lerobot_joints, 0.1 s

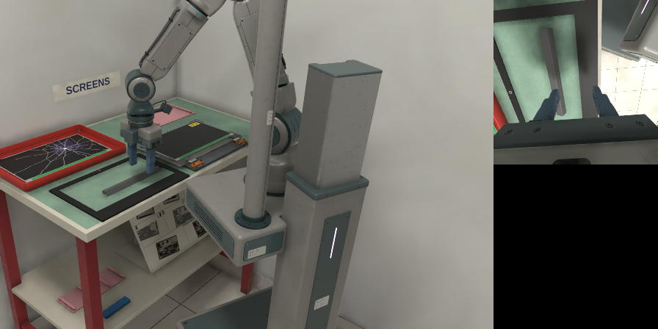R joints -28 17 36 131 -18 35 143, 242 314 77, 1 1 -100, -92 -40 -1, 56. Torso joints 459. Base. Camera -849 686 669, 75 -49 -45, -51 -86 8
{"j1.pos": -28.0, "j2.pos": 17.5, "j3.pos": 35.8, "j4.pos": 131.0, "j5.pos": -17.8, "j6.pos": 35.5, "j7.pos": 143.4, "grip.pos": 51, "t1.pos": 458.6, "forward.pos": 0.0, "left.pos": 0.0, "turn_left.pos": 0.0}

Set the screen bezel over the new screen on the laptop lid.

{"j1.pos": -31.2, "j2.pos": 16.5, "j3.pos": 36.5, "j4.pos": 132.3, "j5.pos": -16.8, "j6.pos": 35.1, "j7.pos": 146.8, "grip.pos": 51, "t1.pos": 458.6, "forward.pos": 0.0, "left.pos": 0.0, "turn_left.pos": 0.0}
